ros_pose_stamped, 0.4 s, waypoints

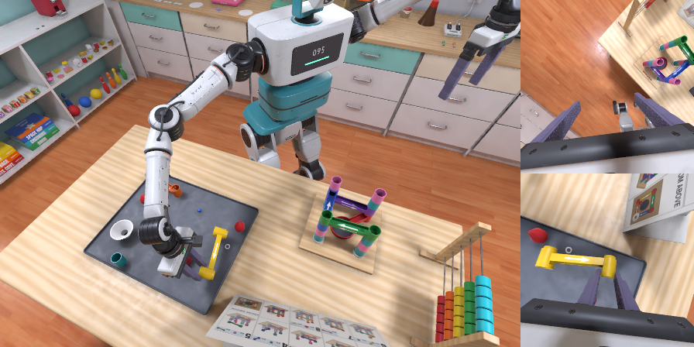R 449 -621 57, 16 18 -97, 74 -67 0, 32. L 496 245 439, 0 0 -100, 0 -100 0, 128. Base. Camera 796 -585 899, -54 30 -78, 50 87 -2
right_pose: {position: {x: 0.4490, y: -0.6215, z: 0.0574}, orientation: {x: -0.908, y: -0.402, z: -0.109, w: 0.048}}
right_gripper: {position: 0.0321}
left_pose: {position: {x: 0.4962, y: 0.2450, z: 0.4390}, orientation: {x: 1.000, y: 0.001, z: 0.000, w: 0.000}}
left_gripper: {position: 0.1280}
base: {forward: 0.0000, left: 0.0000, turn_left: 0.000}

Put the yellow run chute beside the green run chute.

right_pose: {position: {x: 0.4473, y: -0.6127, z: 0.0701}, orientation: {x: -0.900, y: -0.433, z: 0.033, w: -0.012}}
right_gripper: {position: 0.0000}
left_pose: {position: {x: 0.4961, y: 0.2451, z: 0.4390}, orientation: {x: 1.000, y: 0.001, z: 0.000, w: 0.001}}
base: {forward: -0.0001, left: 0.0001, turn_left: 0.001}
